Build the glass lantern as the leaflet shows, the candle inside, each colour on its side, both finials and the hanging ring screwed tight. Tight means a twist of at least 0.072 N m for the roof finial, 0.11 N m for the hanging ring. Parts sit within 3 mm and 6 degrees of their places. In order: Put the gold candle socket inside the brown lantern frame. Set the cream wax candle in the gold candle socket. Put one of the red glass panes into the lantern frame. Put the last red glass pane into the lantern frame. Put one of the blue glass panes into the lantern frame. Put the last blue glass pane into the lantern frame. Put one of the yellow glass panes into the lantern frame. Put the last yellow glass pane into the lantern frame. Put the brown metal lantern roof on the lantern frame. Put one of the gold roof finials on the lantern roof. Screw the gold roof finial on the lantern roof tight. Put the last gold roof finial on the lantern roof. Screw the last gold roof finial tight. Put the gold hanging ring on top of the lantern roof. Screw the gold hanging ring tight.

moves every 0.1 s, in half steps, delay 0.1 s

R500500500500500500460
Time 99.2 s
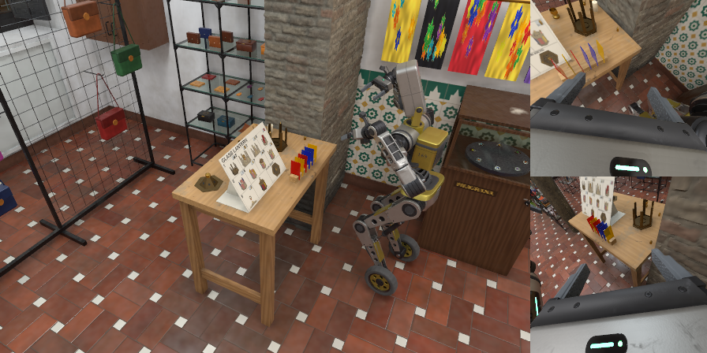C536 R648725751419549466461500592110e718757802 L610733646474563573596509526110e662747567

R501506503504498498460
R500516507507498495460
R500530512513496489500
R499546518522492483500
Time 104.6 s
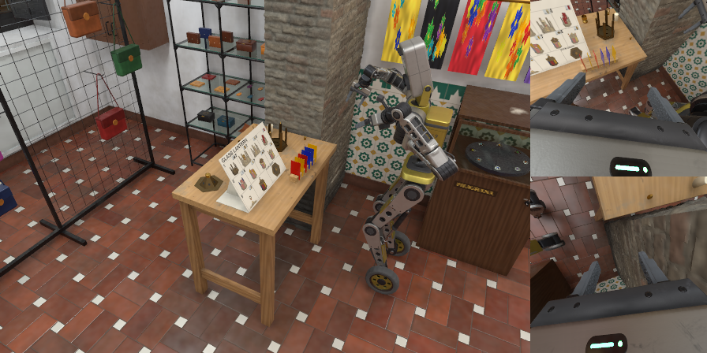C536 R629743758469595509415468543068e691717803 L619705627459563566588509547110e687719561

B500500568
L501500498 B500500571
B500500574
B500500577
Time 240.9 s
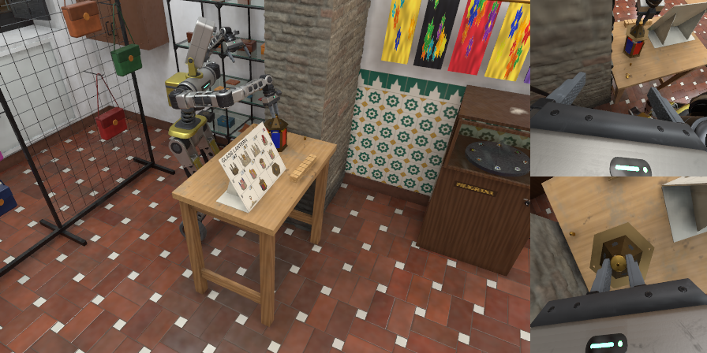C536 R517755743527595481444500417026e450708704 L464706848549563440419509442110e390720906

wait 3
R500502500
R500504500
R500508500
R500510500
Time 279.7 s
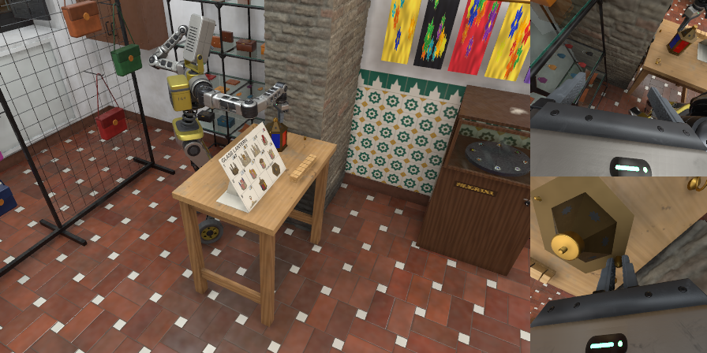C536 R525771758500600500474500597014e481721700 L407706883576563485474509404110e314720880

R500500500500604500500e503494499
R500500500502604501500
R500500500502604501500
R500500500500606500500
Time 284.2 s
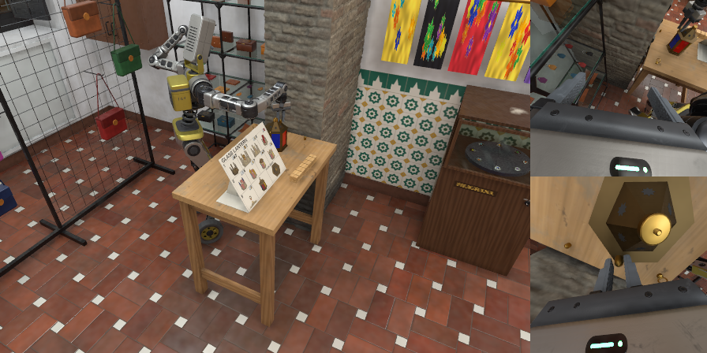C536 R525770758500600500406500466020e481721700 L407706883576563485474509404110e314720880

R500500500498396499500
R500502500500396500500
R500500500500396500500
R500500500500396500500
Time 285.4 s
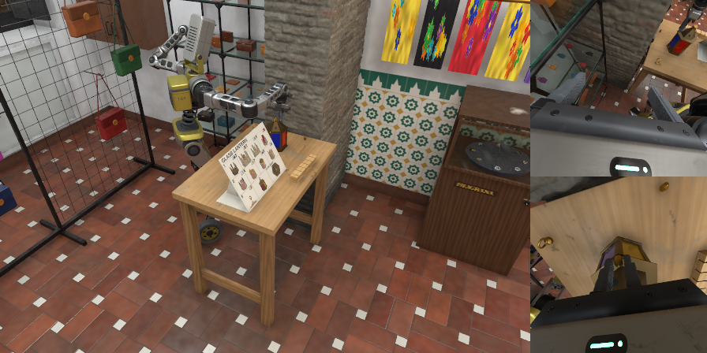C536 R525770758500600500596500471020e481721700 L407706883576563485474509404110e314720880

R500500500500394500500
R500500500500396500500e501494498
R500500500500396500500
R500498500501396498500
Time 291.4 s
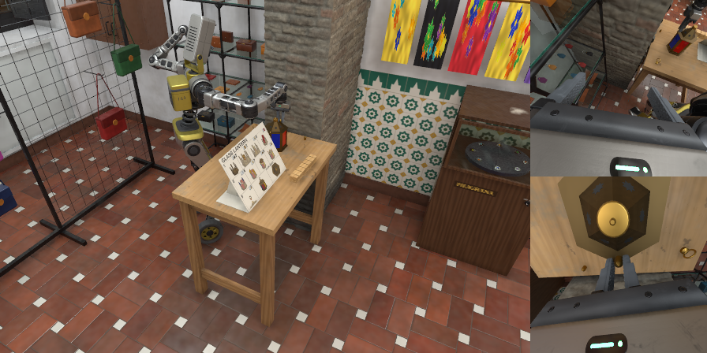C536 R525771758500600500405500532028e482721700 L407706883576563485474509404110e314720880

hold
hold
hold
R500488500
R500476500
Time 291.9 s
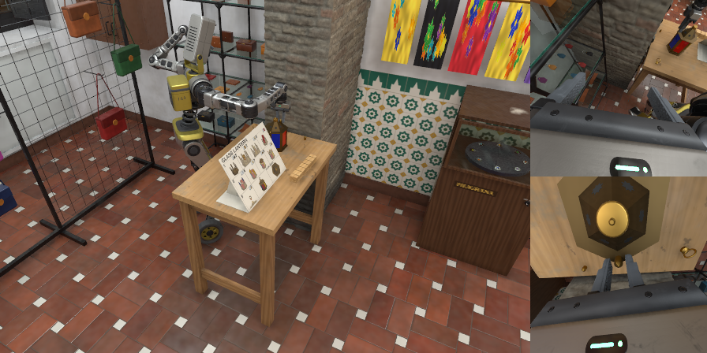C536 R525770758500600500405500532025e482721700 L407706883576563485474509404110e314720880

R500460500500496500500
R500450500500492500515
R498452499497484501500
R500462500497476501500
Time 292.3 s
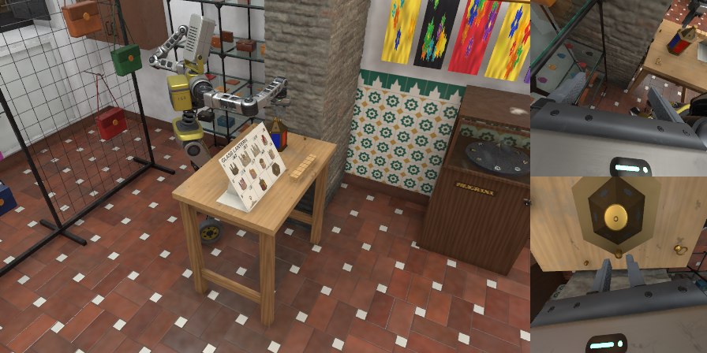C536 R524760758500600499403501526040e482718701 L407706883576563485474509404110e314720880

R503474499496468500500
R507482500495464501500
R512494500493464500500
R518506501494464499500
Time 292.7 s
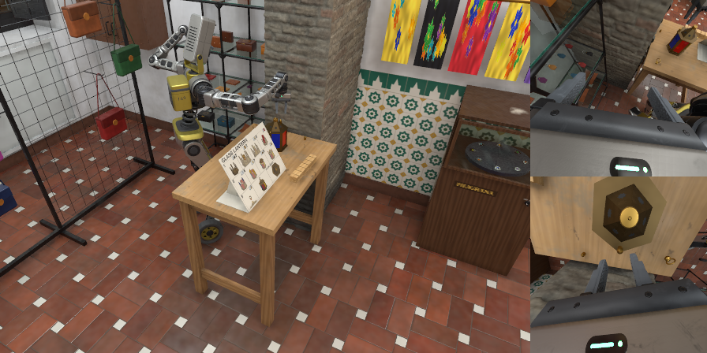C536 R526756758500600496400500503040e483716703 L407706883576563485474509404110e314720880

R521514500495464497500e506496510
R523518500495464497500
R525518501495464497500
R524520502495464497500
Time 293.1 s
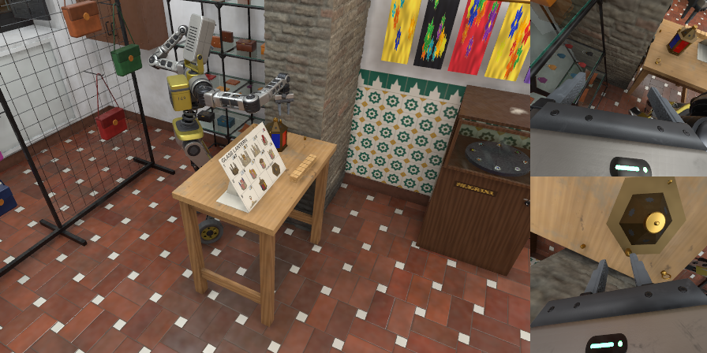C536 R530759758504600492403502475040e484716705 L407706883576563485474509404110e314720880

R524520502495464497500
R523520500495464497500
R524520502495462497500
R524520502497462498500
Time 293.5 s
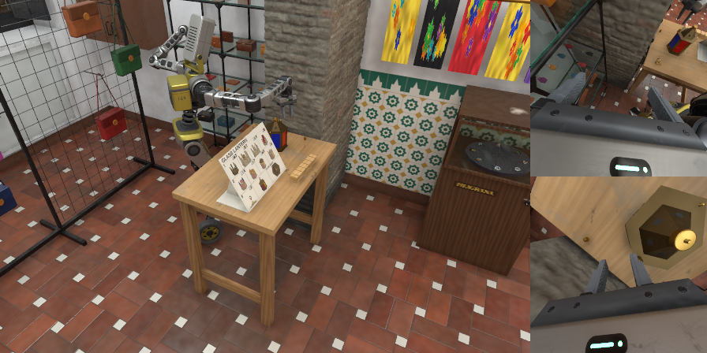C536 R536763758508599490414502449040e486717708 L407706883576563485474509404110e314720880

R524520502497464498500
R524520502495464497500
R524518502496464495500
R524518502496464495500
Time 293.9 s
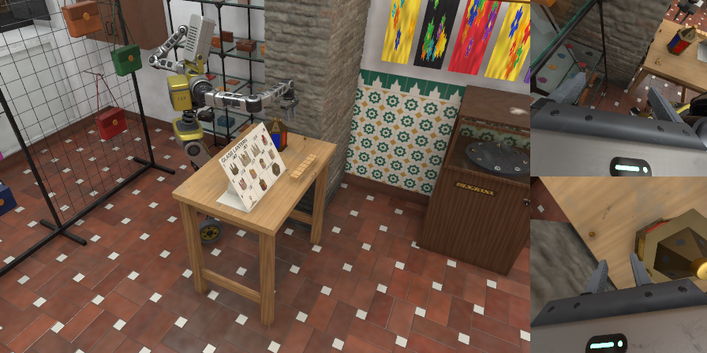C536 R541768759513599490432501427040e487718710 L407706883576563485474509404110e314720880

R525518501496464495500
R526520503498464496500
R524520502499464495500
R524520502500464493500
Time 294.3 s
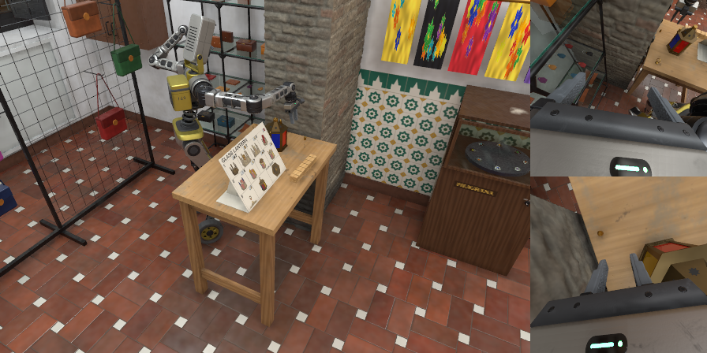C536 R547773760519598492458501409040e487721711 L407706883576563485474509404110e314720880

R525518505500464493500
R525518505499464495500
R523520504499462495500
R523518504501462494500
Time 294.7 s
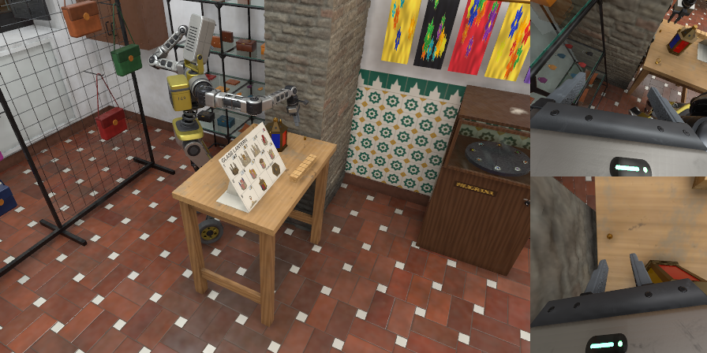C536 R553777761525597498485502401040e487723711 L407706883576563485474509404110e314720880

R526518503501464494500
R525518505499464495500
R523518504499464495500
R522518506501464494500
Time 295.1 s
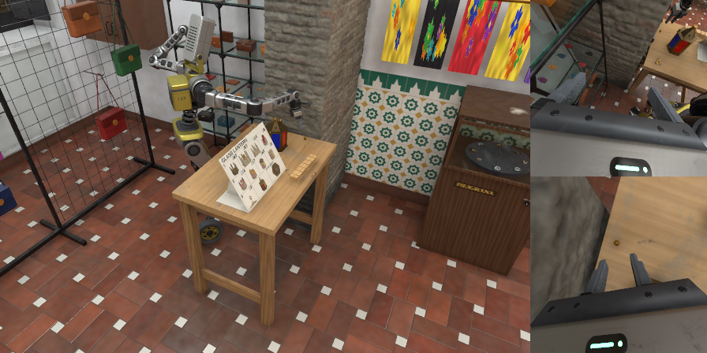C536 R558781762528596505513502401040e487725712 L407706883576563485474509404110e314720880

R522520506501464494500
R523520504500464493500
R521520503499466495500
R519520504500472496500
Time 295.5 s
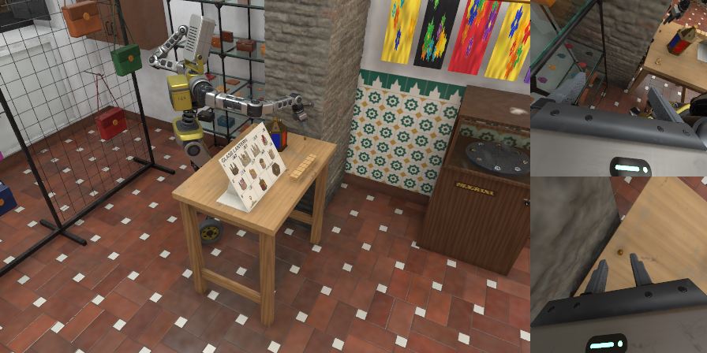C536 R563785763530595513540500408040e488728714 L407706883576563485474509404110e314720880

R512520503500482496500
R504522500501490498500
R502520501
R502514501
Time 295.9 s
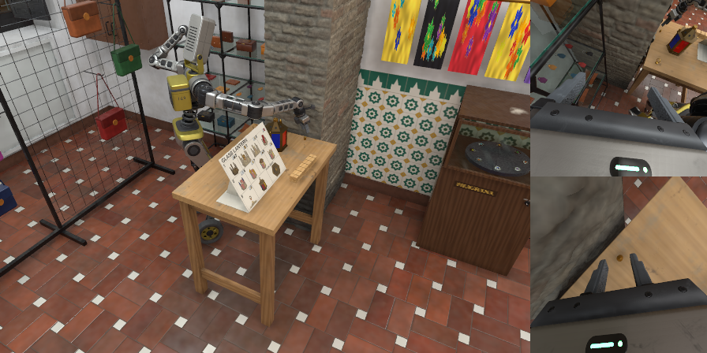C536 R565790763530594517548500412040e488730715 L407706883576563485474509404110e314720880

R500508500
hold
hold
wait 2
R500506500
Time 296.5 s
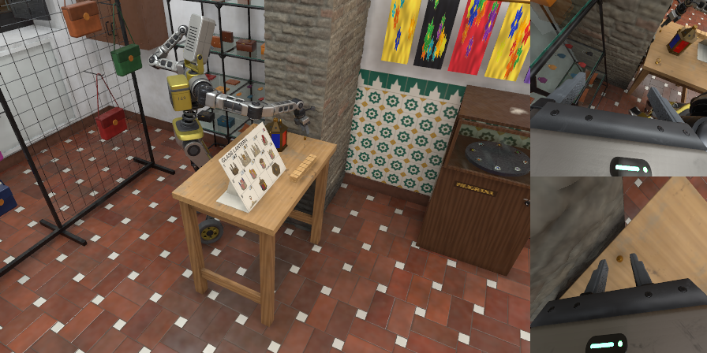C536 R565791763530594517548500412040e488731715 L407706883576563485474509404110e314720880

R500516500
R499530502
R499540502
R500540500
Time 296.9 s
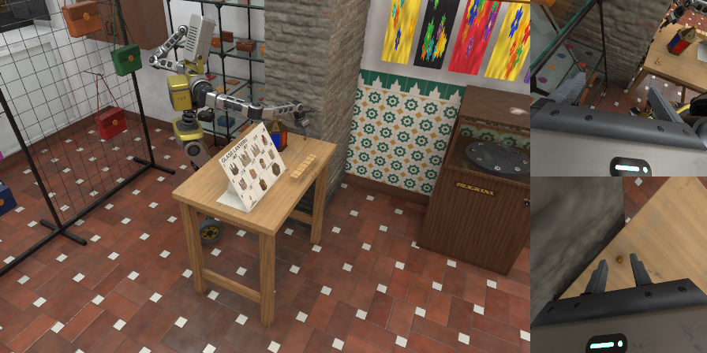C536 R564797763530594517548500412040e488733716 L407706883576563485474509404110e314720880

R500534500
R499524502
R498516499
hold
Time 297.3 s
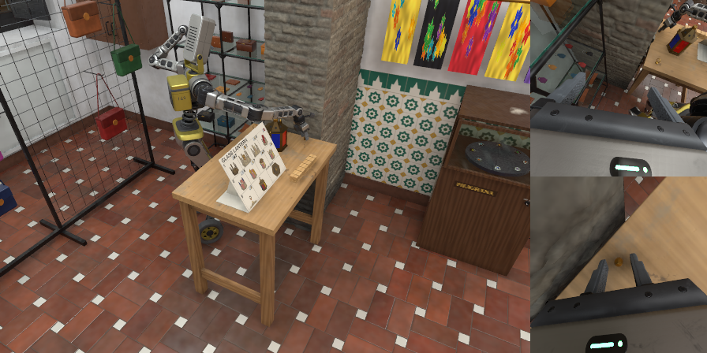C536 R564803763530594517548500412040e488736717 L407706883576563485474509404110e314720880

R500502500
R500500500498500499460
hold
hold
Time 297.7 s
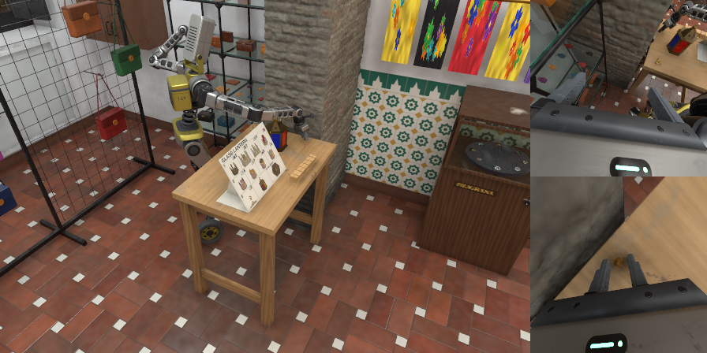C536 R564803763530594516548500412014e488736717 L407706883576563485474509404110e314720880

hold
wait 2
R500494500
R500486500
R500476500e503482495
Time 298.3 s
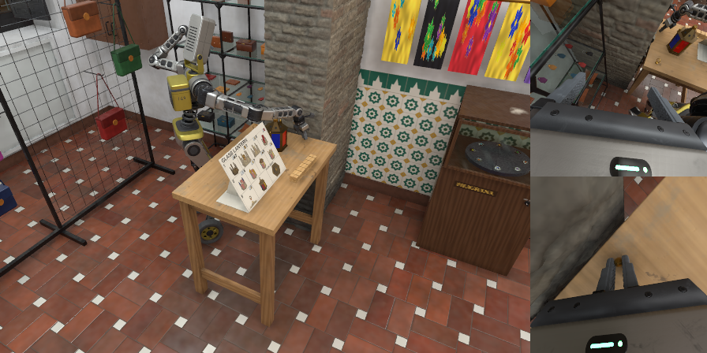C536 R564802763530594516548499412014e488735717 L407706883576563485474509404110e314720880

R500464500502504501500
R500450500502508501500
R499440497500514500500
R492432491500518500500
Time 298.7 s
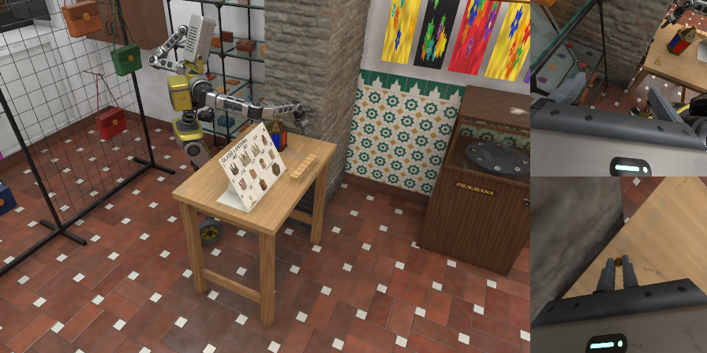C536 R564793763531594516544500410014e488731715 L407706883576563485474509404110e314720880

R482428483499522502500
R468424475499524502500
R456422465500526500500
R443428458500528500500
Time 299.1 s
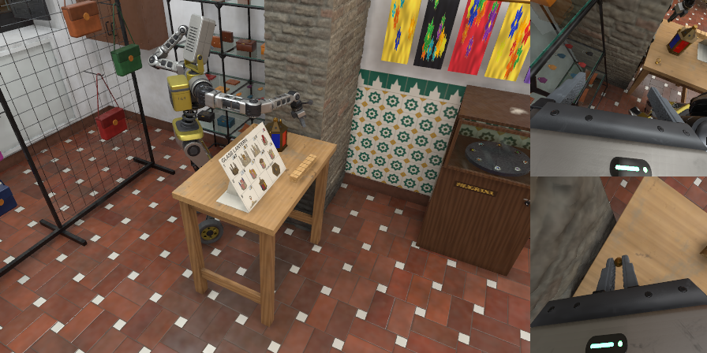C536 R558774757534594509525500403014e485722705 L407706883576563485474508404110e314720880

R435434453499530502500
R425444454499530502500
R418454455499528502500
R411462453499528502500
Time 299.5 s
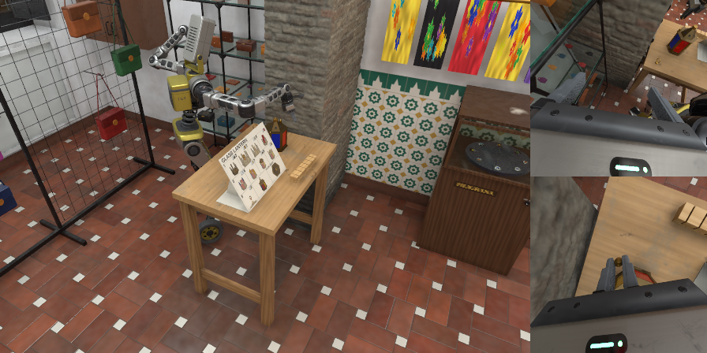C536 R544763748535594502506500400014e478719695 L407706883576563485474509404110e314720880

R409464454501530503500
R407464453501530503500
R409466454499528502500
R414472457499528502500
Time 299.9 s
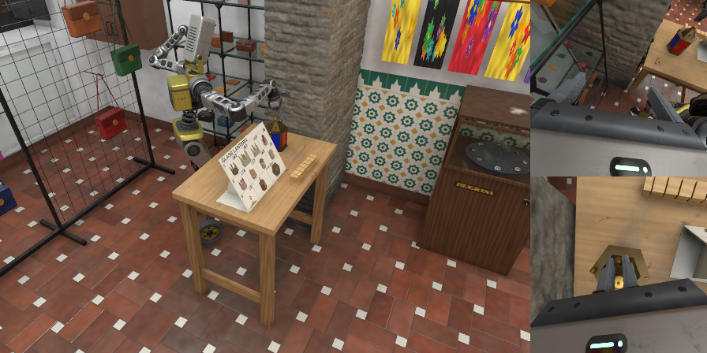C536 R522754737534594493481500402014e464717681 L407706883576563485474509404110e314720880

R421482461499528502500
R439502469499526502500
R459524479501524503500
R479544488501520503500
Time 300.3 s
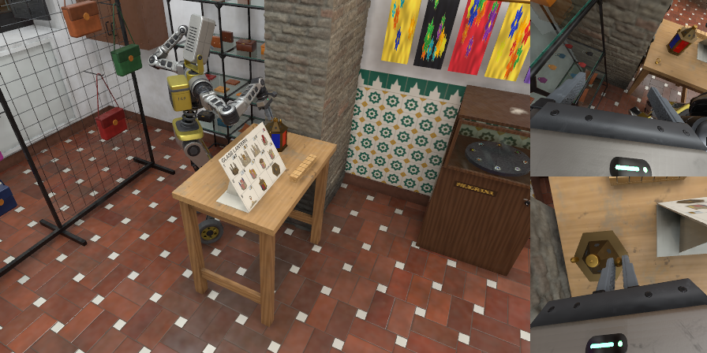C536 R509753730532594487464500407014e457718676 L407706883576563485474509404110e314720880

R493554496500516500500
R500550500500510500500
R500536500500504500500
R500526500
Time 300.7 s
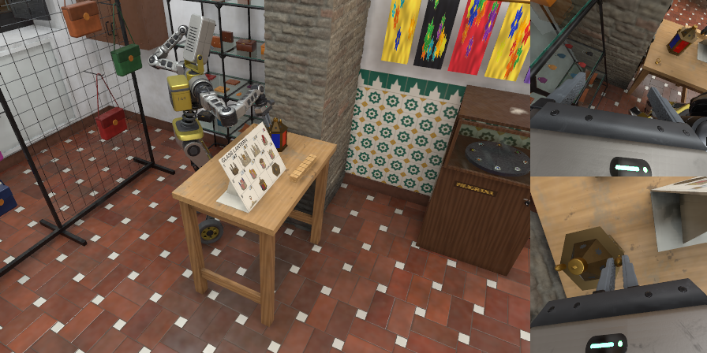C536 R507764729530594484454499411014e456720675 L407706883576563485474509404110e314720880

R500518500
hold
hold
hold
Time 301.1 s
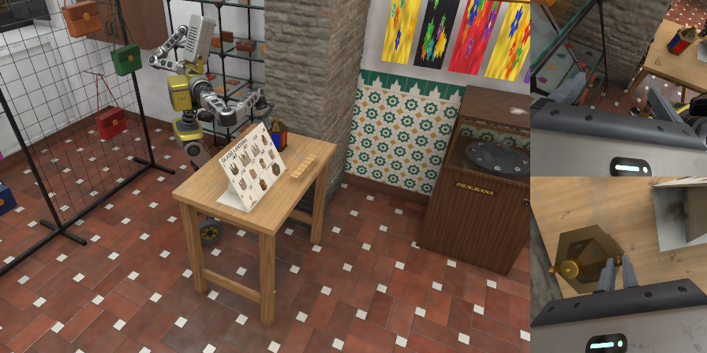C536 R507766729530594484454500411014e455720675 L407706883576563485474509404110e314720880

hold
R500500500
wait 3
R504502498
R506506497
R506506497
R505506499
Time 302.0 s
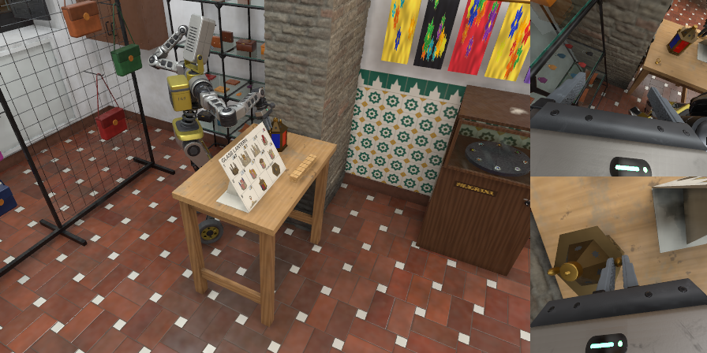C536 R508767728530594484454499411014e455720675 L407706883576563485474509404110e314720880

R504508498
R503510499
R500510500
R500510500
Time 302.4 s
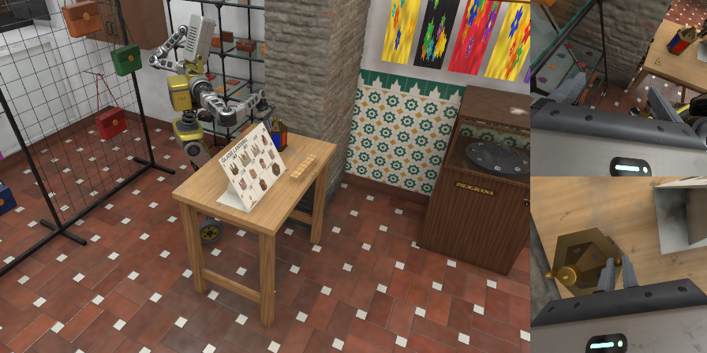C536 R509769728530594484454500411014e455720675 L407706883576563485474509404110e314720880

R500510500
R500506500
hold
hold
R500500500
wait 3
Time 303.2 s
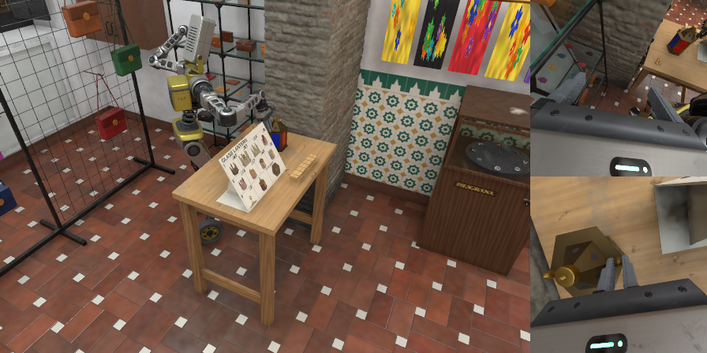C536 R509770728530594484454500411014e455721675 L407706883576563485474509404110e314720880

R500500500500500500515
R500500500500500500510
hold
hold
R502502501501500503500
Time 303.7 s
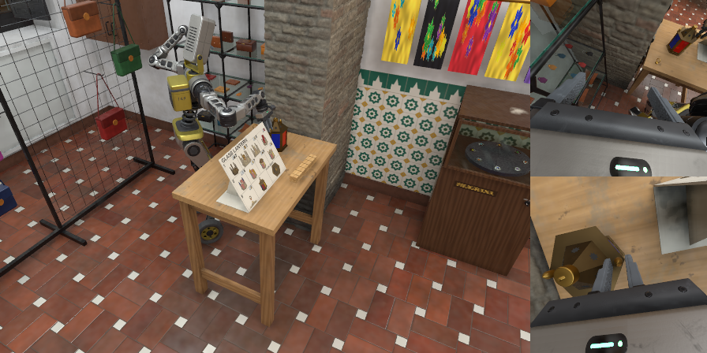C536 R509770728530594484454500411024e455721675 L407706883576563485474509404110e314720880

R501504498505500507500
R501504498508500514500
R500504500511500520500
R499500502514500524500
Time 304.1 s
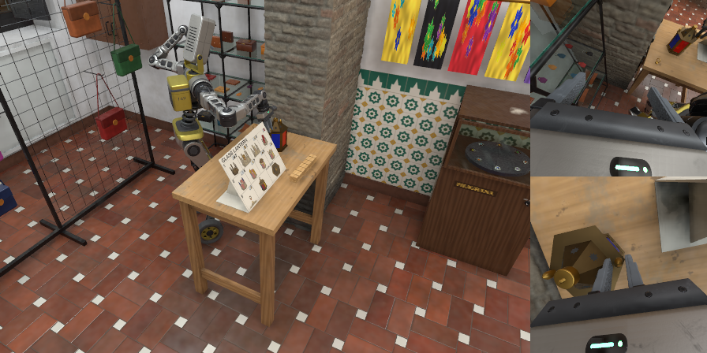C536 R509770728523597488454500411023e456720675 L407706883576563485474509404110e314720880

R499498502514500527500
R499498502514500524500
R499498502511500518500
R500498500506500513500
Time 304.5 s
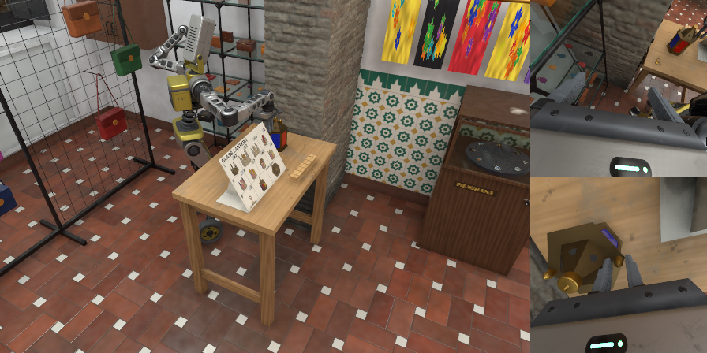C536 R509770729506600497454500411024e457720676 L407706883576563485474509404110e314720880

hold
hold
hold
R500502500500458500500
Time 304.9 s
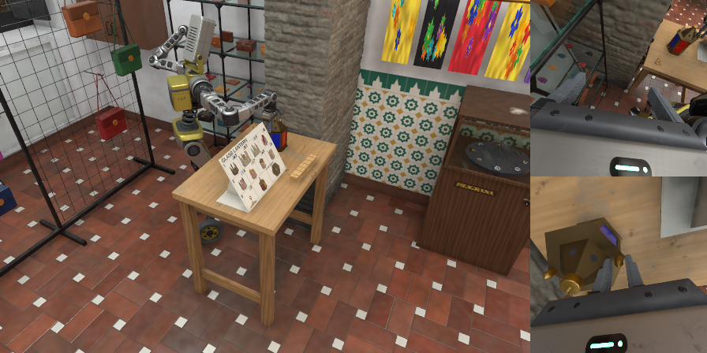C536 R509770729500600500454500411024e458720677 L407706883576563485474509404110e314720880

R500502500500416500500
R500500500500400500500
R499500502500398500500
R500500500500398500500
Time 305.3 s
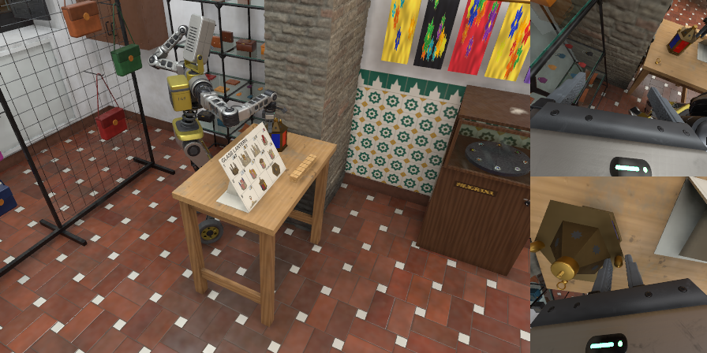C536 R509770728500600500513500401024e458721677 L407706883576563485474509404110e314720880

R500500500500398500500
R500500500500400500500
R500500500500400500500
R500500500500398500500
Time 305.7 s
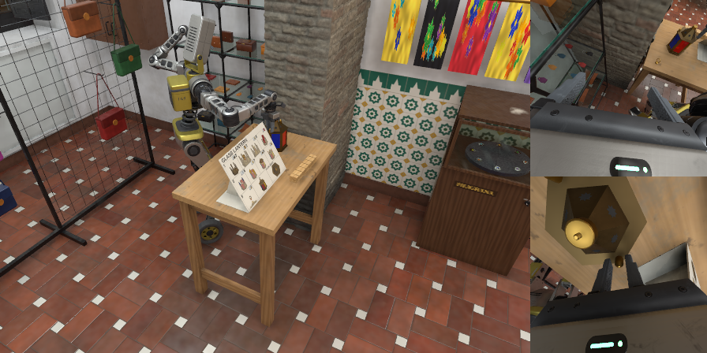C536 R509770729500600500578500438024e459721677 L407706883576563485474509404110e314720880

R500500500500398500500
R500500500500400500500e499496497
R500500500500400500500
R501500498500398500500
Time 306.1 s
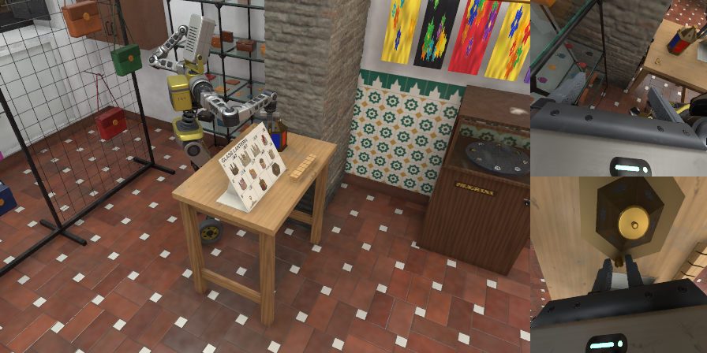C536 R509770729500600500599500510024e459721677 L407705883576563485474508404110e314720880

R501500498500398500500
R500500500500400500500
R499500502500400500500
R499500502500398500500
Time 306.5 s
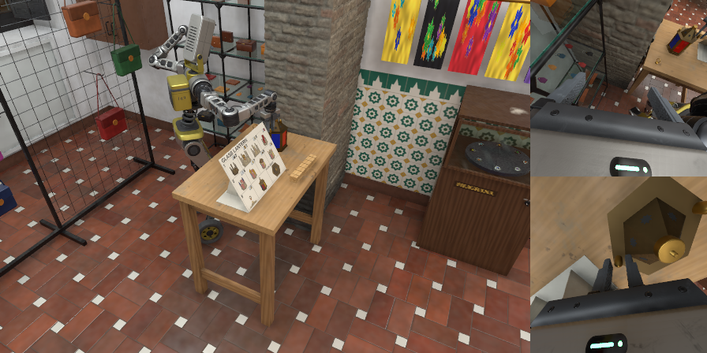C536 R509770728500600500564500577024e459721677 L407706883576563485474509404110e314720880

R500500500500398500500
R500500500500398500500
R500500500500398500500
R500500500500400500500
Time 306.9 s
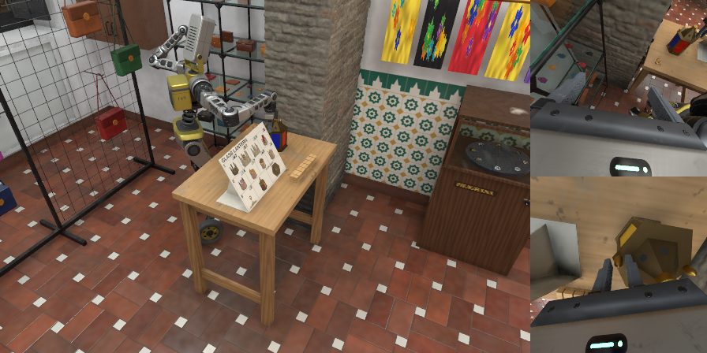C536 R509770728500600500491500600024e458721677 L407706883576563485474509404110e314720880

R500500500500406500500
R498500499500442500500
R500500500500480500500
R500500500
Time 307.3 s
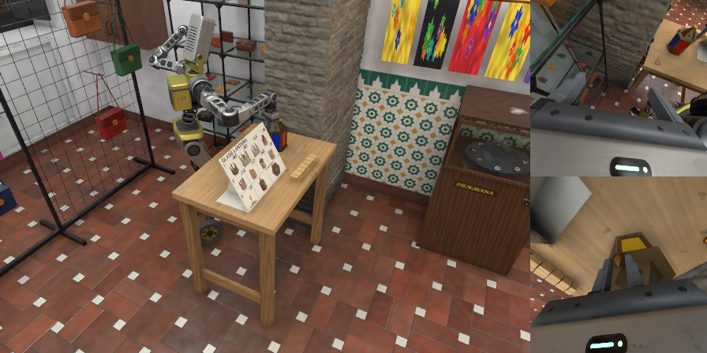C536 R509770728500600500442500581024e458721677 L407706883576563485474509404110e314720880

hold
R500500500500500500476
hold
hold
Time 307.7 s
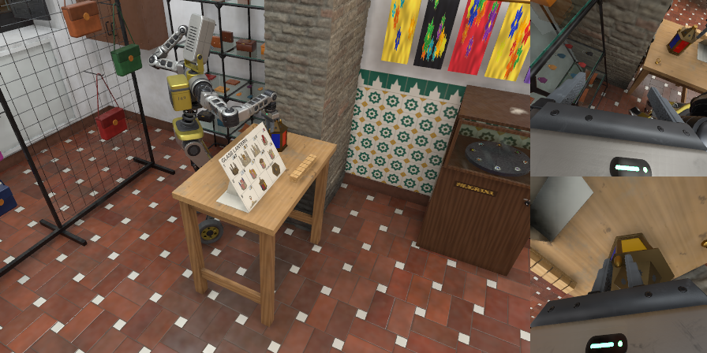C536 R509770728500600500440500580014e458721677 L407706883576563485474509404110e314720880

hold
R500500500500508500500
R500500500500548500500
R500500500500588500500
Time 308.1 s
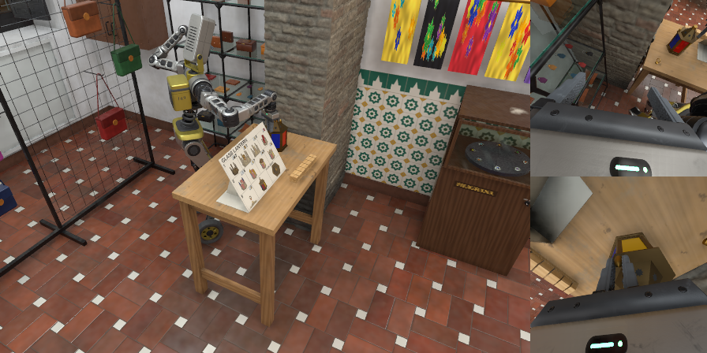C536 R509770728500600500454500589014e458721677 L407706883576563485474509404110e314720880

R500500500500604500500
R500500500500608500500
R500500500500610500500
R500500500500610500500
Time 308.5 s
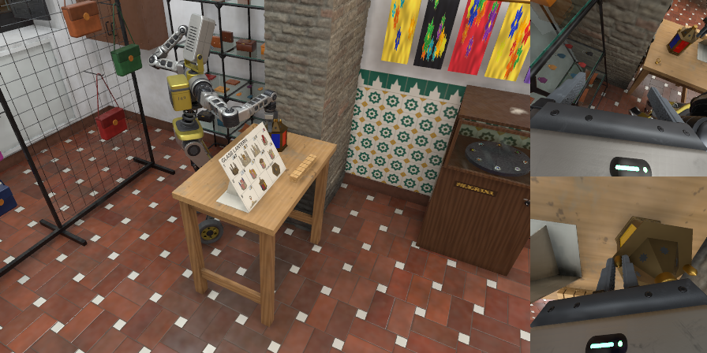C536 R509770728500600500533500594014e458722677 L407706883576563485474509404110e314720880

R500500500500608500500
R500500500502608501500
R500500500502610501500
R500500500500610500500
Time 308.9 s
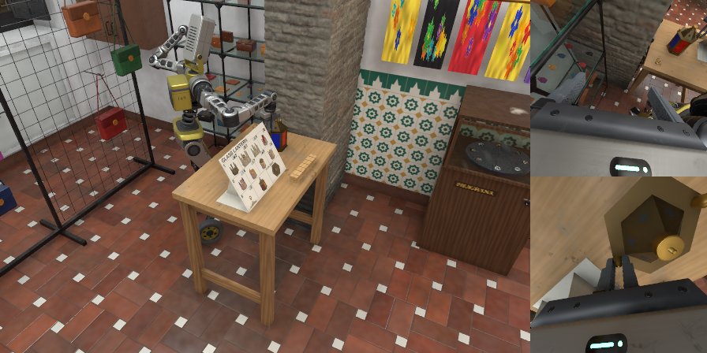C536 R509770728500600500587500549014e458722677 L407706883576563485474509404110e314720880

R500500500500608500500
R500500500500608500500
R500500500500610500500
R500500500500610500500e501494498
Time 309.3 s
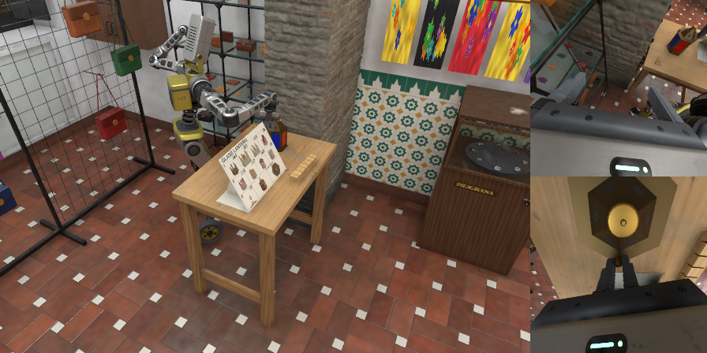C536 R509770728500600500595500468014e458722677 L407706883576563485474509404110e314720880

R500500500500608500500
R500500500500608500500
R500500500500610500500
R500500500500610500500
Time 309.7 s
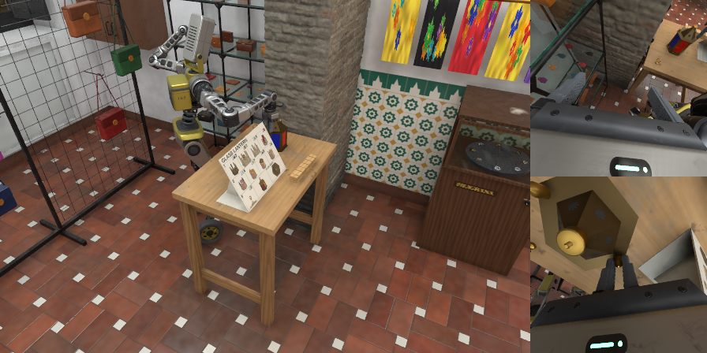C536 R509770728500600500530500405014e458722677 L407706883576563485474509404110e314720880

R500500500500608500500
R500500500502608501500
R500500500500610500500
R499500502500610500500
